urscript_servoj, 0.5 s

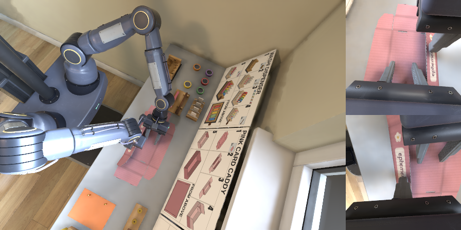R joints -16 47 12 100 -34 51 -40, 432 -29 797, -4 0 -100, 100 1 -4, 0. L joints 15 54 28 96 -8 33 -81, 497 22 777, 1 -61 -79, -100 -1 0, 40. Torso joints 430. Base. Camera 604 -171 1684, -7 37 -93, 91 41 9
servoj([-0.2755, 0.8128, 0.2111, 1.7394, -0.5882, 0.8922, -0.6931]) # right
rq_move(255) # right
servoj([0.2644, 0.9389, 0.4821, 1.6681, -0.1412, 0.5784, -1.4108]) # left
rq_move(163) # left
set_torso([0.430])
set_base([0.000, 0.000, 0.0000])

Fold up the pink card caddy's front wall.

servoj([-0.3189, 0.6806, 0.2325, 1.8825, -0.5737, 0.8837, -0.6344]) # right
servoj([0.2564, 0.9535, 0.4682, 1.6659, -0.1515, 0.5732, -1.4099]) # left
rq_move(162) # left
set_torso([0.429])
set_base([0.000, 0.000, -0.0001])
